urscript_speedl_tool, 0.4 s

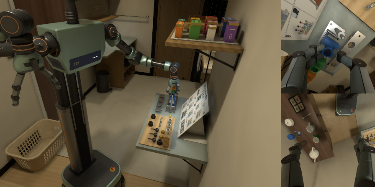R -356 331 555, 0 100 0, 57 0 82, 126, tips 0 -75 146, 12 74 147, -12 74 147. L 283 743 1268, 6 100 2, -96 7 -25, 17, tips 0 18 144, 12 -16 146, -12 -16 146. Base. Camera 882, 1 51 86, 100 -3 0

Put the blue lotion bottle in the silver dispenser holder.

speedl(in_tool([0.001, -0.001, 0.000, 0.00, 0.00, 0.00]), a=5) # right
rq_move(0) # right
set_thumb([0.000, 0.000, 0.000]) # right
set_index([0.000, 0.000, 0.000]) # right
set_middle([0.000, 0.000, 0.000]) # right
speedl(in_tool([0.000, 0.001, -0.001, 0.00, 0.00, 0.00]), a=5) # left
rq_move(203) # left
set_thumb([0.000, 0.035, 0.010]) # left
set_index([0.000, -0.029, 0.006]) # left
set_middle([0.000, -0.030, 0.006]) # left
set_base([0.000, 0.000, 0.000])
